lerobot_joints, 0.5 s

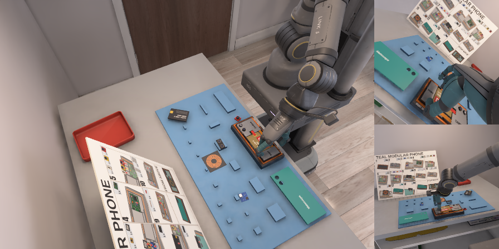R joints 15 -5 65 124 -35 35 79, 350 280 871, -2 12 -99, 100 0 -2, 34, tips 13 7 92, 13 71 93, 5 36 62. Torso joints 410. Base. Camera 684 509 1490, -23 -54 -81, -89 45 -4
{"j1.pos": 14.6, "j2.pos": -4.8, "j3.pos": 65.2, "j4.pos": 123.9, "j5.pos": -34.9, "j6.pos": 34.6, "j7.pos": 78.9, "grip.pos": 42, "thumb_x.pos": 13.1, "thumb_y.pos": 7.2, "thumb_z.pos": 92.4, "index_x.pos": 12.8, "index_y.pos": 71.0, "index_z.pos": 93.2, "middle_x.pos": 5.3, "middle_y.pos": 36.4, "middle_z.pos": 62.0, "t1.pos": 409.6, "forward.pos": 0.0, "left.pos": 0.0, "turn_left.pos": 0.0}

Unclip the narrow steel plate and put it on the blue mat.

{"j1.pos": 15.7, "j2.pos": 0.8, "j3.pos": 68.2, "j4.pos": 125.7, "j5.pos": -47.0, "j6.pos": 34.4, "j7.pos": 89.6, "grip.pos": 42, "thumb_x.pos": 13.0, "thumb_y.pos": 7.4, "thumb_z.pos": 92.7, "index_x.pos": 12.8, "index_y.pos": 71.1, "index_z.pos": 93.2, "middle_x.pos": 5.4, "middle_y.pos": 36.5, "middle_z.pos": 61.9, "t1.pos": 409.6, "forward.pos": 0.1, "left.pos": -0.1, "turn_left.pos": 0.0}
